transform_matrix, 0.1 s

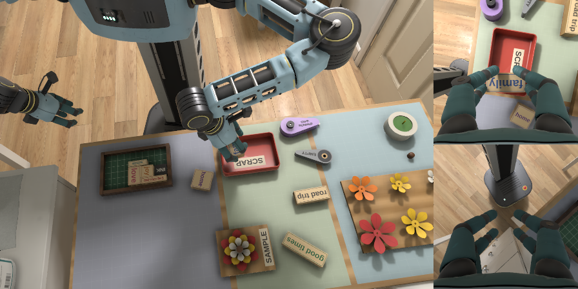R 289 -192 93, -37 21 -91, 49 87 0, 26, tips 19 -21 131, 19 21 131, -19 21 131, -19 -21 131. L 337 285 92, -15 38 -91, 92 39 1, 20, tips 19 18 130, 19 -18 129, -19 -41 131, -19 42 131. Base. Camera 703 312 825, -43 -9 -90, -12 99 -5
right matrix: -0.791 0.489 -0.368 0.289 0.443 0.872 0.208 -0.192 0.422 0.002 -0.907 0.093; gripper: 0.026; thumb: 0.019 -0.021 0.131; index: 0.019 0.021 0.131; middle: -0.019 0.021 0.131; ring: -0.019 -0.021 0.131
left matrix: -0.355 0.922 -0.153 0.337 0.840 0.387 0.380 0.285 0.410 0.007 -0.912 0.092; gripper: 0.020; thumb: 0.019 0.018 0.130; index: 0.019 -0.018 0.129; middle: -0.019 -0.041 0.131; ring: -0.019 0.042 0.131
base: 0.000 0.000 0.000

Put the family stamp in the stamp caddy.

right matrix: -0.791 0.489 -0.368 0.289 0.442 0.872 0.209 -0.193 0.423 0.003 -0.906 0.093; thumb: 0.019 -0.020 0.131
left matrix: -0.329 0.933 -0.144 0.359 0.854 0.359 0.376 0.212 0.402 0.000 -0.915 0.092; middle: -0.019 -0.029 0.130; ring: -0.019 0.030 0.130
